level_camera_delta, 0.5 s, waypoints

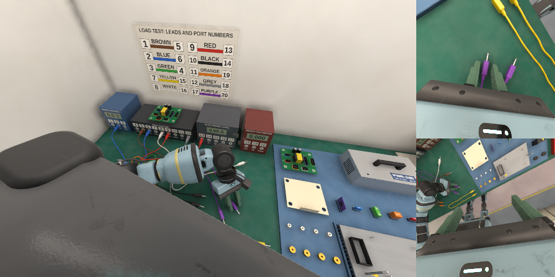R 340 123 117, 0 100 0, 89 0 -46, 110. L 96 600 223, 24 87 -42, -87 0 -50, 25. Base. Head 28 47. Camera 617, 0 73 68, 100 0 0

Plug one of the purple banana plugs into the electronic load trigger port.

R500500500 L500501500500500500486
